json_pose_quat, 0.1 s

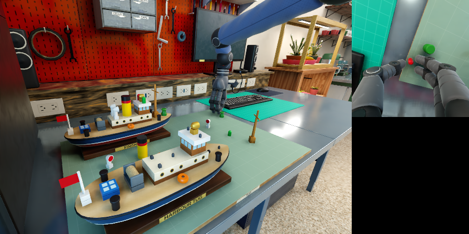R 963 -540 884, -6 5 -100, -39 92 7, 21, tips 0 -23 176, 15 21 178, -15 21 177. Camera 300 76 1174, 82 -44 -36, -47 -88 3
{"arm": {"position": [0.963, -0.540, 0.884], "rotation": [0.025, 0.199, -0.979, -0.030], "gripper": 0.021, "thumb": [0.000, -0.023, 0.176], "index": [0.015, 0.021, 0.178], "middle": [-0.015, 0.021, 0.177]}}

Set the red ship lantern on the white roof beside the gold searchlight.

{"arm": {"position": [0.963, -0.540, 0.885], "gripper": 0.014, "thumb": [0.000, -0.019, 0.176], "index": [0.015, 0.017, 0.178], "middle": [-0.015, 0.018, 0.177]}}
